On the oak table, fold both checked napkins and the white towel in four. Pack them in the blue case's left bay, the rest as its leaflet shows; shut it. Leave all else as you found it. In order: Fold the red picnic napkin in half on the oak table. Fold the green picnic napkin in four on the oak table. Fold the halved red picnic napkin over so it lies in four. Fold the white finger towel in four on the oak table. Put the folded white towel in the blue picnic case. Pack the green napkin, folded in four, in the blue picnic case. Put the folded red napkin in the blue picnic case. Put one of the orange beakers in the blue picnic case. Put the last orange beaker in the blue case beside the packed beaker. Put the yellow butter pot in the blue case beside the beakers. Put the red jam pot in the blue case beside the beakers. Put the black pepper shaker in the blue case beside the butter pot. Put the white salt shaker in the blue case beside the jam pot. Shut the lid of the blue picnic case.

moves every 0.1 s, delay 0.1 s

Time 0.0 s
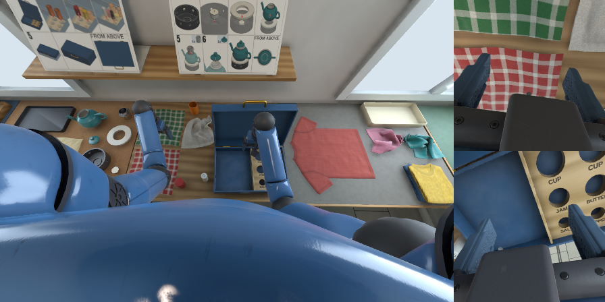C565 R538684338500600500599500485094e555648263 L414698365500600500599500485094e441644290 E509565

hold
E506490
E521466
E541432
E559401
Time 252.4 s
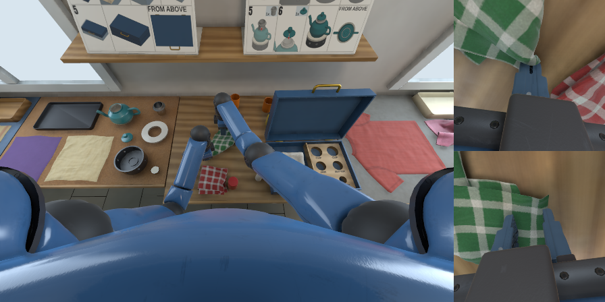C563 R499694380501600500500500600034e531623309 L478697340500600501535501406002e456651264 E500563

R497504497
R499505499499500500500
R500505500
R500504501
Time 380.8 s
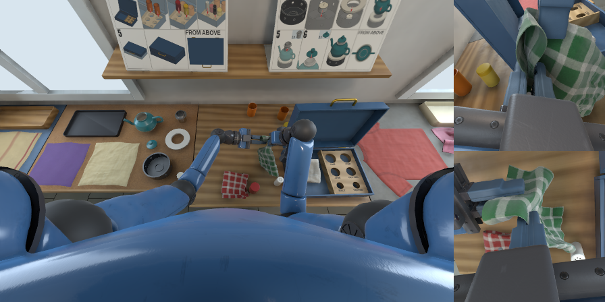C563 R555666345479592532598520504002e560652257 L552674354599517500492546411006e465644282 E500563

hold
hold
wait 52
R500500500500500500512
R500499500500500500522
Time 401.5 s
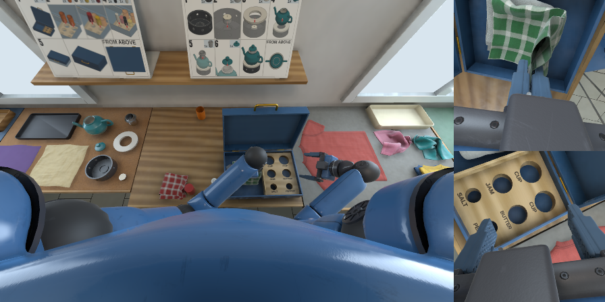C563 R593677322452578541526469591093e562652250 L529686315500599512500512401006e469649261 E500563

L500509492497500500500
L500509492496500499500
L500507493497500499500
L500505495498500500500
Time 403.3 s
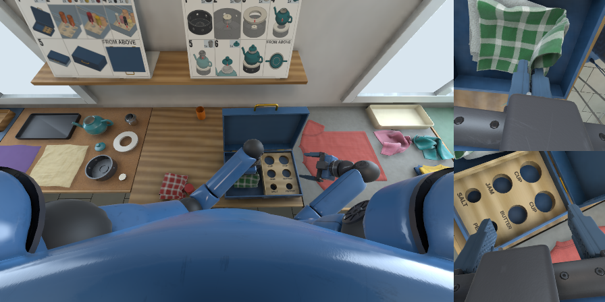C563 R593677322452578541526469591093e562652250 L529695321500600493500493400006e473647269 E500563

L500508509495500500500
L500509508495500500500
L501509508495500500500
L500509508495500500500
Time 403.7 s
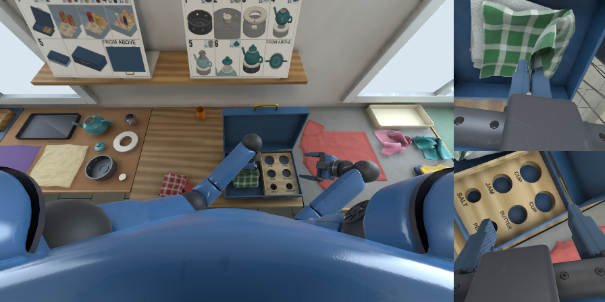C563 R593677322452578541526469591093e562652250 L529699324500599486500486401006e475645274 E500563

L500509507495500500500
L499510507494500500500
L500510507494500500500
L500510506494500500500
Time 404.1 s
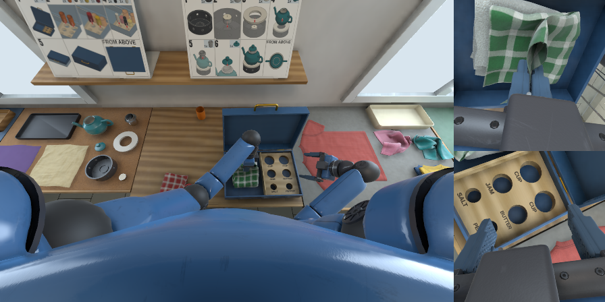C563 R593677322452578541526469591093e562652250 L529703327500597478500478403006e478642280 E500563

L500510506495500500500
L500510506495500500500
L500508504496500500500
L500505503497500500500
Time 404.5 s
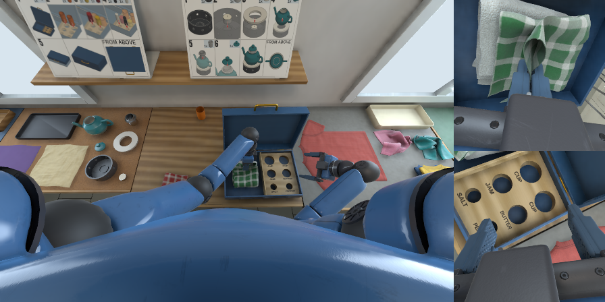C563 R593677322452578541526469591093e562652250 L529708330499595469500469405006e481638286 E500563

L500502501
hold
L500500500
hold
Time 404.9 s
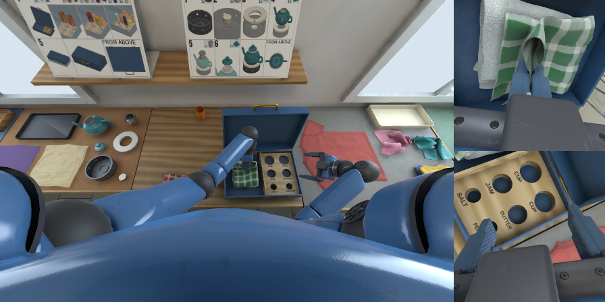C563 R593677322452578541526469591093e562652250 L529709330499595468500468405006e482637287 E500563

hold
L500499503502500499507
L500499507504500499533
L500498511508499500500
L500496514511499500540
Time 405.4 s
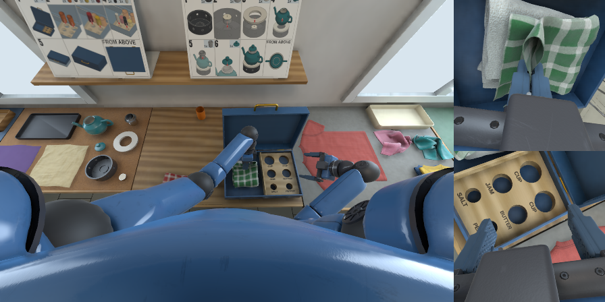C563 R593677322451578540526469591093e562652250 L529709333500597474500474403006e481638286 E500563

L500495512513500500540
L500493510513500500540
L499488505511500500527
L500483501509500500516
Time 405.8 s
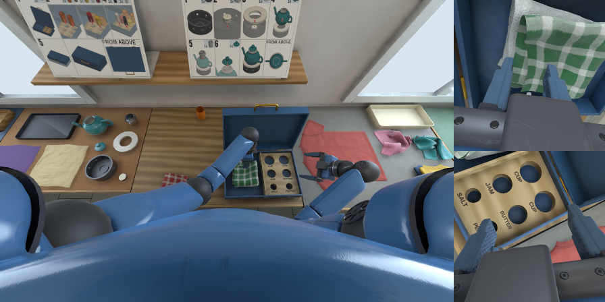C563 R593677322451578540526469591093e562652250 L529706338500600490500490400055e478641281 E500563

L500480498507500500500
L499480497507500500504
L497482495509500500500
L495484492509500500505
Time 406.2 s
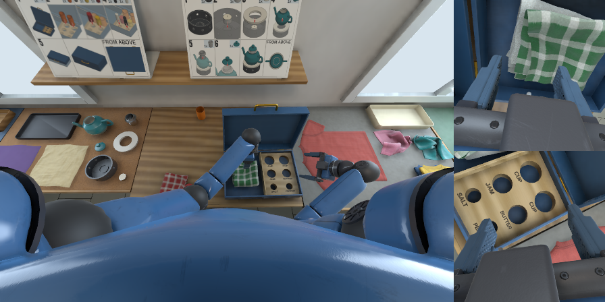C563 R593678322451578540526469591093e562652250 L529697336501600505500505400067e475645274 E500563

L492485490510500500500
L490486488510500500500
L491490489507500500500
L493494492505500501500
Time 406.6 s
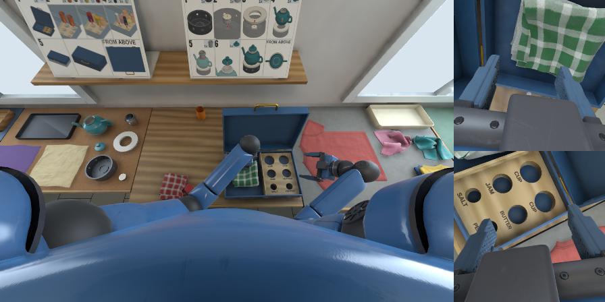C563 R593677322451577540526469591093e562652250 L525691332501598517500517401072e469648266 E500563

L497497496503500501500
L499499499501500500503
hold
hold
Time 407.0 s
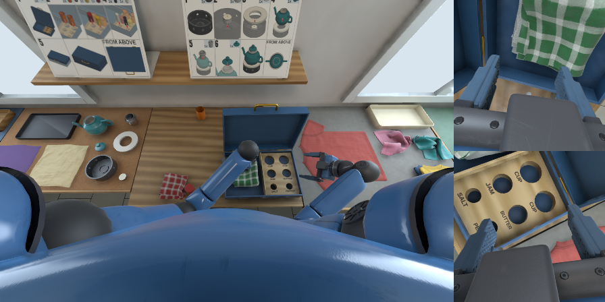C563 R593677322451578541526469591093e562652250 L524690331500598521500521402072e468649264 E500563

hold
hold
hold
hold
L491500500500498500500
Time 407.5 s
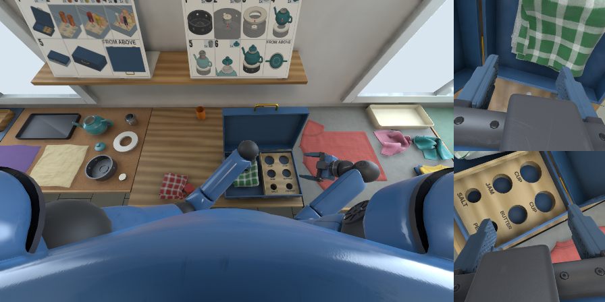C563 R593677322452578541526469591093e562652250 L524690331501598521500521402075e468649264 E500563

L480500499500496499496
L467500499499494499500
L459500499499492499493
L456501498499491498500
